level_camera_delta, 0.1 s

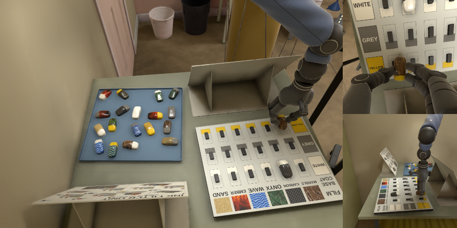R 380 809 587, -5 100 1, -100 -5 8, 23, tips 0 -23 176, 15 22 178, -15 23 178. Base. Camera 886, -5 79 61, 100 6 0

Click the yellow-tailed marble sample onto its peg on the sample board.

R515504502500483499485t500526489i500479492m500479492 B500500500
